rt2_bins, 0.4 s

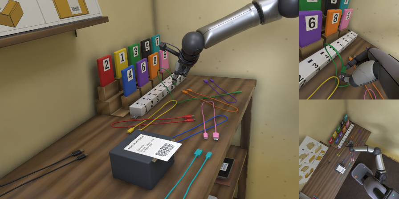R 637 -234 102, 43 14 -89, 32 -95 0, 5, tips 12 27 104, 13 51 105, 5 38 53, -8 36 47. Base. Camera 92 553 419, 60 -70 -38, -78 -62 -8

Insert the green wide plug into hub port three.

0 164 141 119 141 87 104 255 128 128 128 128 128 128 128 128 128 128 128 128 128 128 128
